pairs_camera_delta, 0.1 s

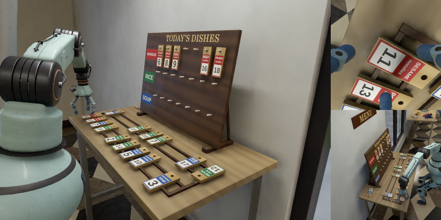R -456 4 1316, 0 96 29, 84 -15 52, 84, tips 0 -50 146, 44 25 146, -44 25 146. Base. Camera 1201, 1 -96 -29

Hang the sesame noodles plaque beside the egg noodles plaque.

position x=+0 y=+14 z=+4 rotation rx=+0.2 ry=+0.1 rz=+0.5 grip=-12 thumb thumb_x=+0 thumb_y=+9 thumb_z=+0 index index_x=-8 index_y=-4 index_z=+0 middle middle_x=+8 middle_y=-4 middle_z=+0
